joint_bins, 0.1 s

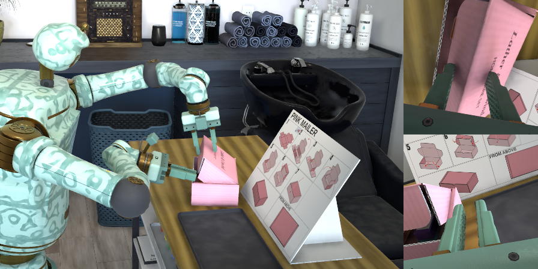R joints 90 26 -96 134 49 -136 145, 526 -68 113, 97 2 -23, 2 -100 1, 15. L joints 116 25 -89 93 -127 112 122, 567 95 134, 21 1 -98, 98 2 21, 40. Torso joints 223. Base. Camera 525 -1578 741, 1 95 -32, 100 0 4

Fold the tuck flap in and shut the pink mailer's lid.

128 128 128 128 128 128 128 35 125 132 128 142 119 123 140 91 128 128 128 128
